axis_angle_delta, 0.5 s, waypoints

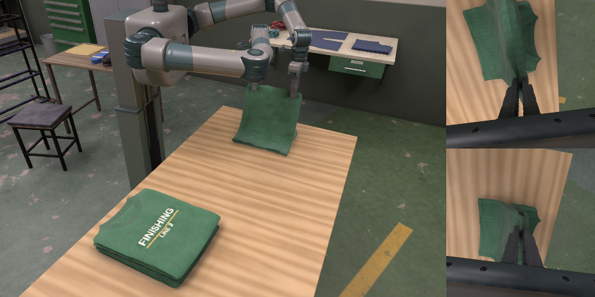R 451 135 223, 0 -1 -100, 15 99 -1, 8. L 637 105 224, 0 0 -100, 16 99 0, 8. Base. Camera 720 -1303 872, -23 79 -57, 96 29 1

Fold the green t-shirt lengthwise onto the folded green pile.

right position: 0.5 3.4 3.9; rotation: 0.90 -0.36 -0.25 0.2; gripper: 0.5
left position: 0.6 3.4 3.8; rotation: 0.44 0.86 0.28 0.1; gripper: 0.5
